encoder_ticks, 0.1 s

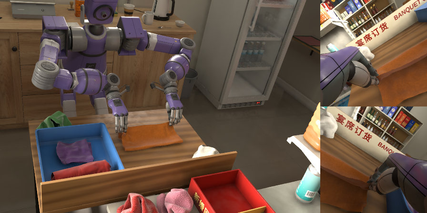R joints 118 19 -104 118 23 -90 108, 523 37 56, 33 5 -94, 95 -1 33, 0, tips 15 46 123, 23 52 126, 4 47 125, -13 47 122. L joints 90 82 -77 129 22 -46 75, 513 281 56, 32 -6 -95, -95 1 -32, 0, tips 15 -43 125, 21 -53 126, 4 -47 125, -12 -47 121. Torso joints 339. Base. Camera 1634 -404 927, -75 41 -52, 39 91 16
3389,2265,860,3388,2312,1024,3277,0,15,46,123,23,52,126,4,47,125,-13,47,122,3075,2986,1177,3521,2295,1521,2901,0,15,-43,125,21,-53,126,4,-47,125,-12,-47,121,339,0,0,2048

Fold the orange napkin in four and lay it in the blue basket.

3367,2260,838,3406,2266,998,3302,0,17,60,118,20,39,121,5,42,122,-13,47,122,3033,3002,1165,3541,2189,1533,2976,0,17,-62,117,20,-40,121,4,-42,123,-12,-47,121,339,0,0,2048
